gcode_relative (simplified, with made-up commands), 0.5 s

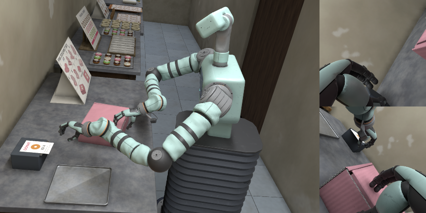R 440 60 886, 37 0 -93, 90 25 36, 50, tips 13 8 105, 17 70 105, 3 71 105. L 655 215 886, 54 -2 -84, -81 26 -53, 26, tips 13 -22 104, 18 -61 105, 3 -61 105. Base. Camera 255 1302 1676, 1 -88 -47, -99 -8 13

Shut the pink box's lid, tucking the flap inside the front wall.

T1 G91 G1 X0.1 Y-0.4 Z19.4 A0.1 B1.5 C0.0 S49.0
T1 M100 (index) 0.7 1.1 0.5
T2 G91 G1 X-5.2 Y26.3 Z-5.0 A-3.3 B-13.2 C15.2 S34.8
T2 M100 (thumb) 0.1 1.0 0.2
